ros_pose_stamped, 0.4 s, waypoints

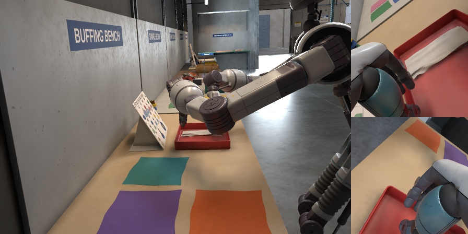R 554 -106 130, -1 -1 -100, -24 97 -1, 26, tips 22 36 152, 30 81 154, 6 83 154. L 743 -64 131, 1 0 -100, -23 97 0, 31, tips 22 -33 153, 30 -84 155, 6 -85 155. Base. Camera 208 1539 586, 33 -91 -24, -94 -33 -5
right_pose: {position: {x: 0.5542, y: -0.1058, z: 0.1301}, orientation: {x: 0.119, y: -0.993, z: 0.005, w: 0.003}}
right_gripper: {position: 0.0255}
right_thumb: {thumb_x: 0.0218, thumb_y: 0.0364, thumb_z: 0.1523}
right_index: {index_x: 0.0298, index_y: 0.0815, index_z: 0.1542}
right_middle: {middle_x: 0.0056, middle_y: 0.0832, middle_z: 0.1539}
left_pose: {position: {x: 0.7429, y: -0.0642, z: 0.1310}, orientation: {x: -0.117, y: 0.993, z: 0.000, w: 0.006}}
left_gripper: {position: 0.0310}
left_thumb: {thumb_x: 0.0216, thumb_y: -0.0332, thumb_z: 0.1531}
left_index: {index_x: 0.0297, index_y: -0.0843, index_z: 0.1547}
left_middle: {middle_x: 0.0056, middle_y: -0.0849, middle_z: 0.1547}
base: {forward: 0.0000, left: 0.0000, turn_left: 0.000}

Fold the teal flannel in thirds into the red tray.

right_pose: {position: {x: 0.5314, y: 0.0593, z: 0.1312}, orientation: {x: 0.119, y: -0.993, z: 0.003, w: 0.002}}
right_gripper: {position: 0.0337}
right_thumb: {thumb_x: 0.0217, thumb_y: 0.0307, thumb_z: 0.1528}
right_index: {index_x: 0.0298, index_y: 0.0847, index_z: 0.1550}
right_middle: {middle_x: 0.0061, middle_y: 0.0849, middle_z: 0.1542}
left_pose: {position: {x: 0.7213, y: 0.1007, z: 0.1311}, orientation: {x: -0.116, y: 0.993, z: -0.002, w: 0.002}}
left_gripper: {position: 0.0333}
left_thumb: {thumb_x: 0.0218, thumb_y: -0.0317, thumb_z: 0.1535}
left_index: {index_x: 0.0297, index_y: -0.0851, index_z: 0.1550}
left_middle: {middle_x: 0.0056, middle_y: -0.0845, middle_z: 0.1543}
base: {forward: 0.0000, left: -0.0002, turn_left: 0.000}
